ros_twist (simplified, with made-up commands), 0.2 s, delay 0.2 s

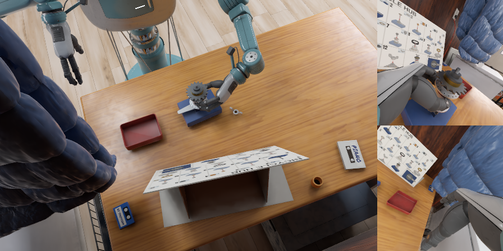R 502 -118 297, 0 0 -100, 100 0 0, 96, tips 15 -12 123, 21 106 124, 4 106 125. L 543 233 93, -15 -91 -38, -99 16 0, 38, tips 14 -20 124, 24 -73 125, 6 -73 125. Base. Camera 1124 234 988, -47 -5 -88, 9 99 -11

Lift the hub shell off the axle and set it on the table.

right_twist: {linear: {x: 0.000, y: 0.000, z: 0.000}, angular: {x: 0.00, y: 0.00, z: 0.00}}
right_gripper: {position: 0.096}
right_thumb: {thumb_x: 0.000, thumb_y: 0.000, thumb_z: 0.000}
right_index: {index_x: 0.000, index_y: 0.000, index_z: 0.000}
right_middle: {middle_x: 0.000, middle_y: 0.000, middle_z: 0.000}
left_twist: {linear: {x: 0.005, y: 0.001, z: 0.124}, angular: {x: 0.00, y: 0.00, z: 0.00}}
left_gripper: {position: 0.023}
left_thumb: {thumb_x: 0.000, thumb_y: 0.000, thumb_z: 0.000}
left_index: {index_x: 0.000, index_y: 0.000, index_z: 0.000}
left_middle: {middle_x: 0.000, middle_y: 0.000, middle_z: 0.000}
cmd_vel: {linear: {x: 0.000, y: 0.000}, angular: {z: 0.00}}
